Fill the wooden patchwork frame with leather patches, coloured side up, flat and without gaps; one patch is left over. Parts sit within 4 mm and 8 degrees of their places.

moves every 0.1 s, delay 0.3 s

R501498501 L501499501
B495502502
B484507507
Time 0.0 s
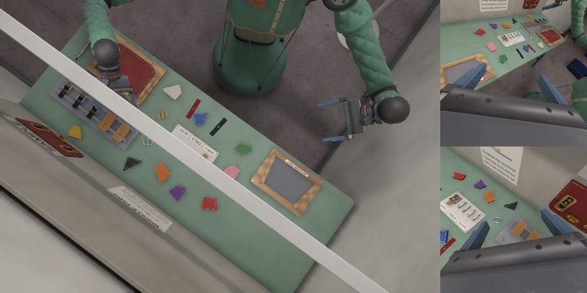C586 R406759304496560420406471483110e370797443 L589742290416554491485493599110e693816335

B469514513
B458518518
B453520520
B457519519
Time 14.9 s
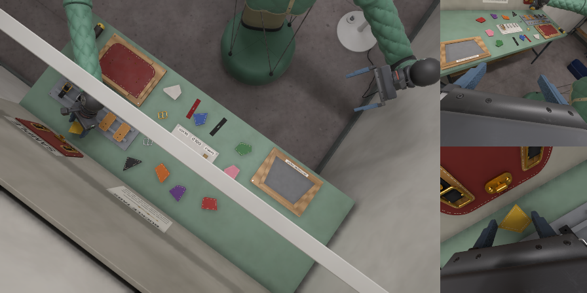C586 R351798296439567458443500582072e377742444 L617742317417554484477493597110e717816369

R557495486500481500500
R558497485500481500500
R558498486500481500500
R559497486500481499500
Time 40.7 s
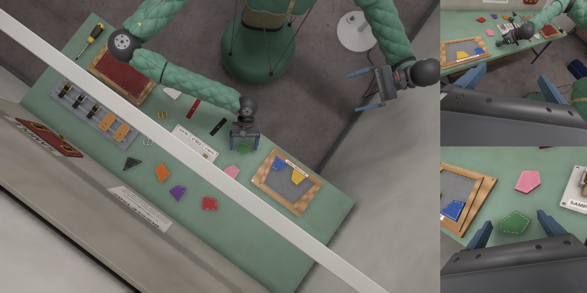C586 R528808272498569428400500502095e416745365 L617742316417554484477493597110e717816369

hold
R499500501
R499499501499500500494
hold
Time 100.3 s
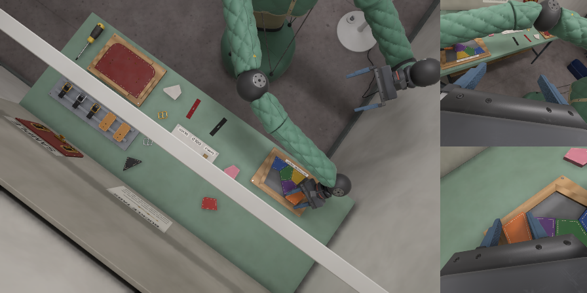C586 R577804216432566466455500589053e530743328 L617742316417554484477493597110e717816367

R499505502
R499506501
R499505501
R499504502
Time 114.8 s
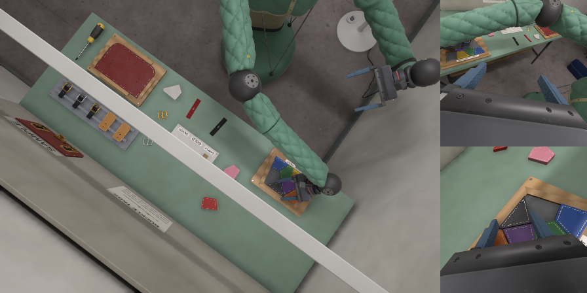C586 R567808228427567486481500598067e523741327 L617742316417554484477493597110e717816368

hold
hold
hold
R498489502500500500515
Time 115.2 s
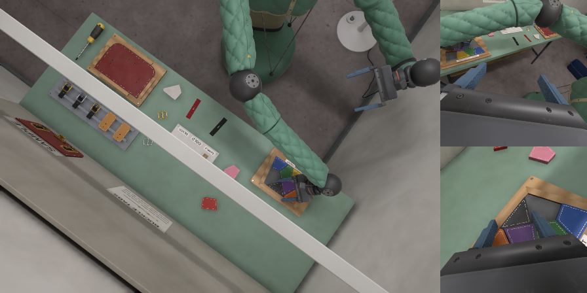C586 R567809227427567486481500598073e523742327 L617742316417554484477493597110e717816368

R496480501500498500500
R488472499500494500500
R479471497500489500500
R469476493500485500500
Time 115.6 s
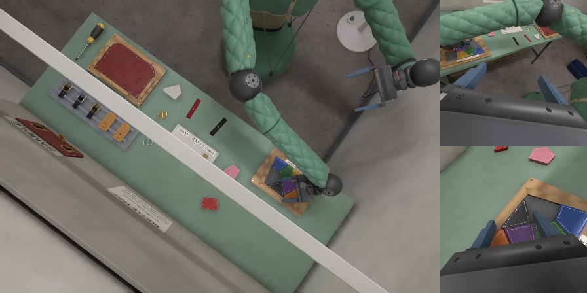C586 R567806227427567486481500598087e523741327 L617742316417554484477493597110e717816368

R466487493500482500500
R465494492500481500500
R465497492500481500500
R466499492500481500500
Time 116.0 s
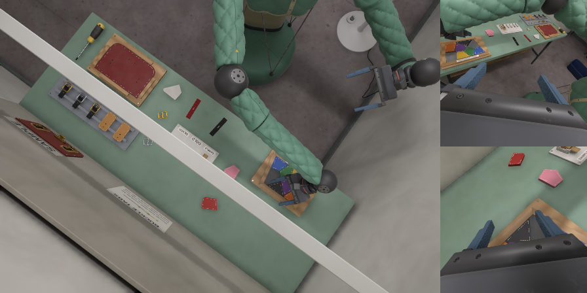C586 R558797225430567473464500593088e510731327 L617742317417554484477493597110e717816367

R465498492500481500500
R465498492500481500500
R466499493500481500500
R465498492500481500500
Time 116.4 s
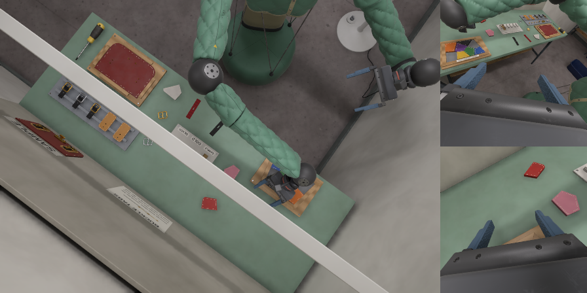C586 R543796221441566454439500579088e489725330 L617742316417554484477493597110e717816368

R465498492500480500500
R465498492500480499500e461501514
R465499493499481499500
R466498493499481500500
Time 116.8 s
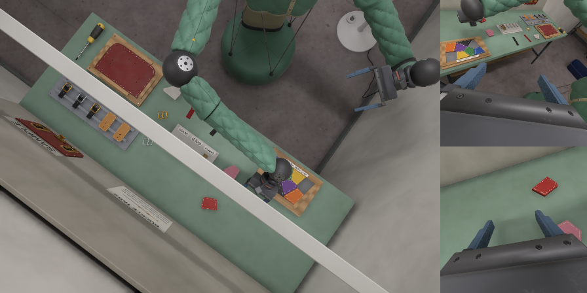C586 R529796217455566440420499560088e469722335 L617742316417554484477493597110e717816368

R466499493500481500500
R465498492500481500500
R465500493500480500500e470508516
R465503494499480500500e473509515
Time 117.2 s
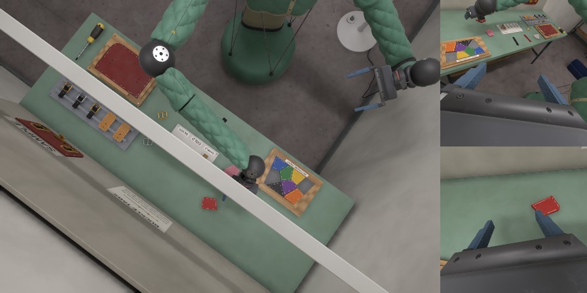C586 R515796214474566429406500534088e451721343 L617742316417554484477493597110e717816368

R464506493499481499500e476513513
R468515494500485499500e484517508
R471521494500488500500e491519503
R481522497500493500500e499518497
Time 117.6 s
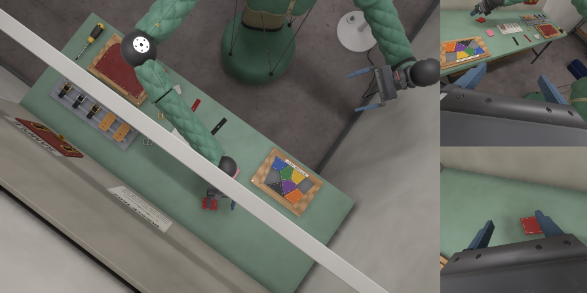C586 R500797211495566425400500506088e436722352 L617742316417554484477493597110e717816368

R488517499
R496509501500499500500
hold
hold
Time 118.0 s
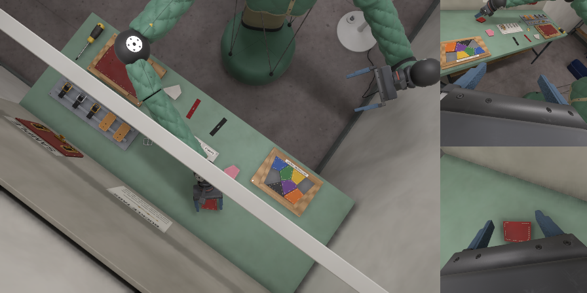C586 R490806208506566425400500492088e429727356 L617742316417554484477493597110e717816368

hold
hold
hold
R500500501
hold
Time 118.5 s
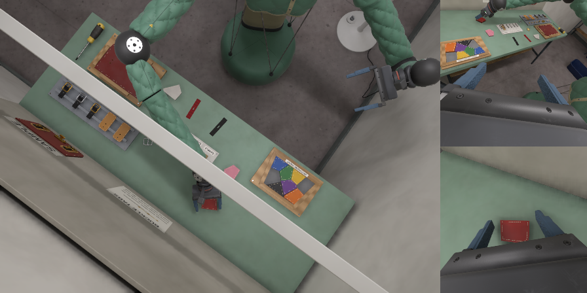C586 R489807208507566425400500491088e429729356 L617742316417554484477493597110e717816368

R500499502
hold
hold
hold
R500506498500500500497
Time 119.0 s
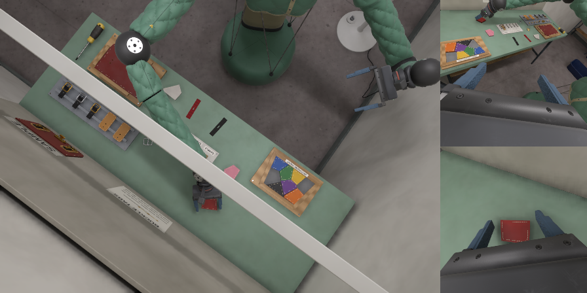C586 R490808208506566425400500491088e429729356 L617742316417554484477493597110e717816368

R500512496500500500494
R500511497
R500504500
hold
hold
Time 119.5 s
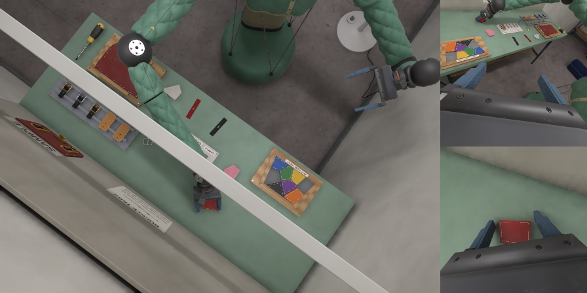C586 R490810207506566425400500491082e430731355 L617742316417554484477493597110e717816368

hold
R500499501499500499496
hold
R499500502500500500500
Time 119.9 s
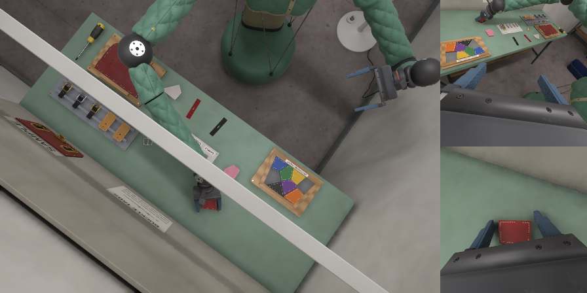C586 R490812207506566425400500491082e430732354 L617742316417554484477493597110e717816368

hold
R499498502500500500494
hold
hold
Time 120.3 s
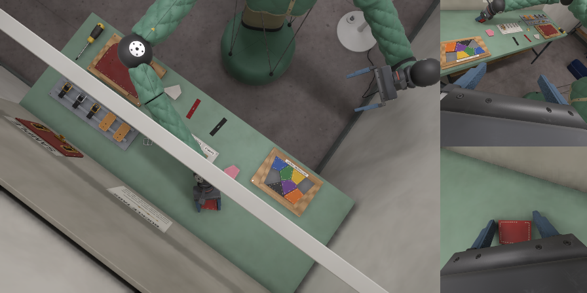C586 R490812207507566425400500491078e430732354 L617742316417554484477493597110e717816368

R500499501
R500499501500500500491
hold
hold
hold
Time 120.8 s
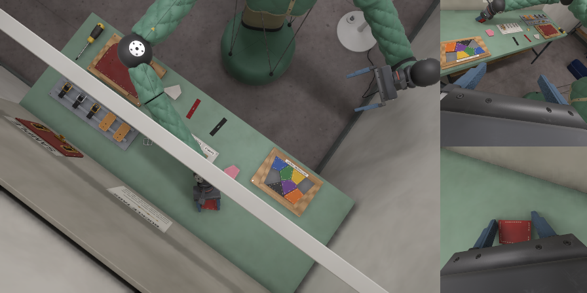C586 R490812207507565425400500491072e430732354 L617742316417554484477493597110e717816368

R499499502500500500492
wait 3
R500489501
R501479501e507492496
R507466503500498500500e507484497
R516462506500496500500e508484496
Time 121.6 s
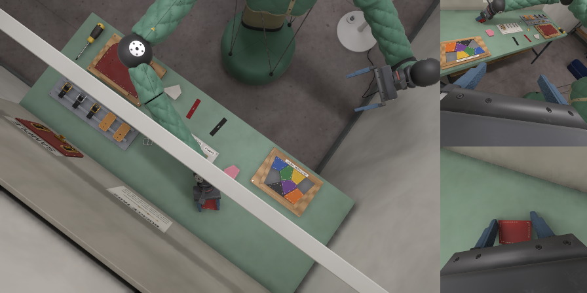C586 R490812207507566425400500491068e430732354 L617742316417554484477493597110e717816368

R532466508500493500500e512485494
R546477510500489500500e516491490
R556489511500487500500e519498487
R557496512500486500500e520502486
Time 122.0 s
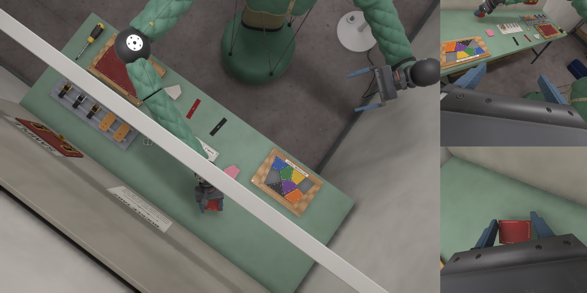C586 R495798208509565425401500487068e430725356 L617742316417554484477493597110e717816368

R557499513500486500500e521505485
R557498513500486499500e522505485
R558498513500486499500e524506484
R557498513500486500500e525507484
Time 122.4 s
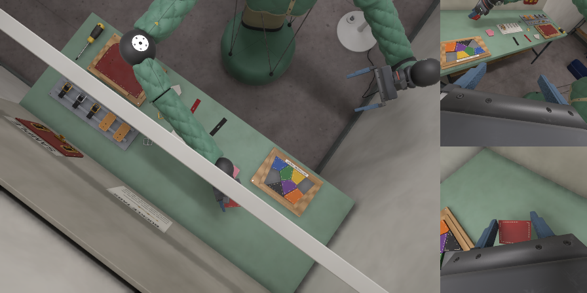C586 R518795212523566428405500469068e435721352 L617742316417554485477493597110e717816368

R558498513500486500500e526511483
R558498514500486500500e527515482
R556499513500486499500e527516483
R557499513500486499500
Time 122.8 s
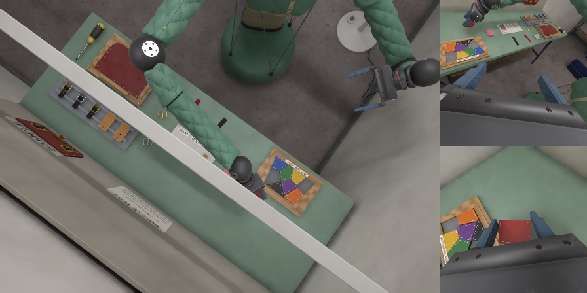C586 R543794216537566435413500450068e443721348 L617742316417554484477493597110e717816368

R557498513499486500500
R557498514499487500500
R556501514500487499500
R555503513500487499500
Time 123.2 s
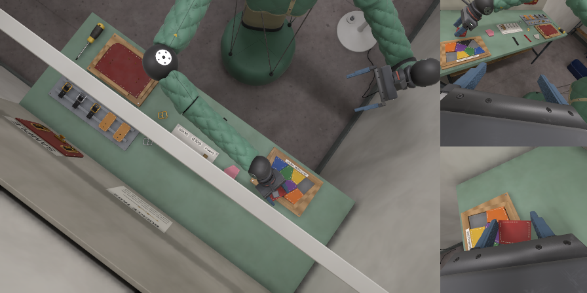C586 R567795221550566444425500434068e453724342 L617742316417554484477493597110e717816368

R548511512500489500500
R538516510500492500500
R525517507
R513515504e517517494
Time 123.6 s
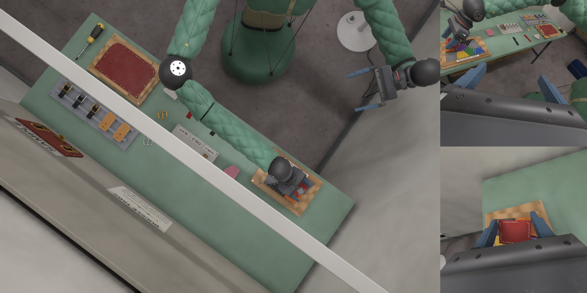C586 R588796225559565453437500422068e464732336 L617742316417554484477493597110e717816368

R504508502e512510496
hold
R499498502
hold
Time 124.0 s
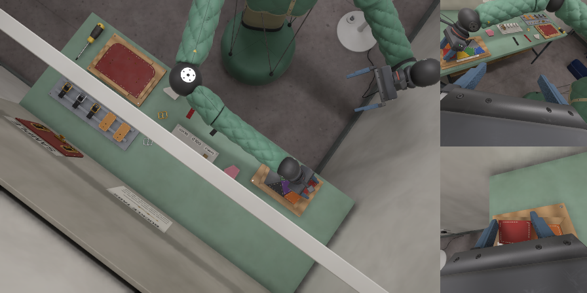C586 R601804228562566457443500418068e472739333 L617742316417554484477493597110e717816368

hold
R500500501500499500500
R500503501
R500505502
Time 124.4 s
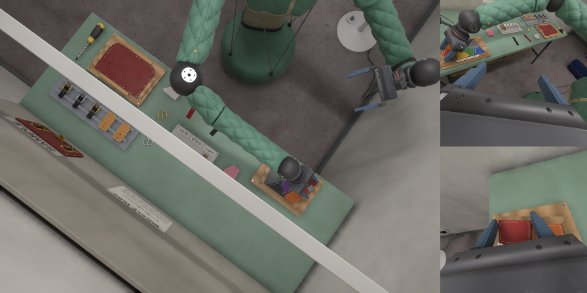C586 R601804228562566457443500418068e472738332 L617742316417554484477493597110e717816368

R499505502
R499504502
R499503501
R498501501
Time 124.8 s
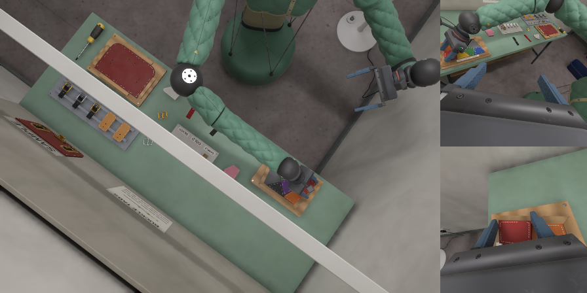C586 R601806228563566458444501417068e472740332 L617742316417554484477493597110e717816368

R496499500
hold
hold
hold
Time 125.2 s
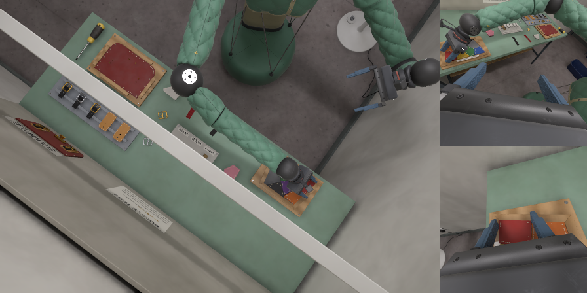C586 R600808228563566458444500417068e472741332 L617742316417554484477493597110e717816368

hold
hold
R499498502499500500510
R499498502499500500507
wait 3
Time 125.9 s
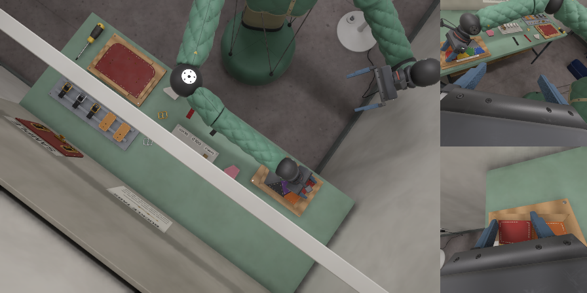C586 R600808228563566458444500417068e472742332 L617742316417554484477493597110e717816368

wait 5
R499488502500500500509
R498478503500501500500
R493466506500503500500
R486463510500506500500
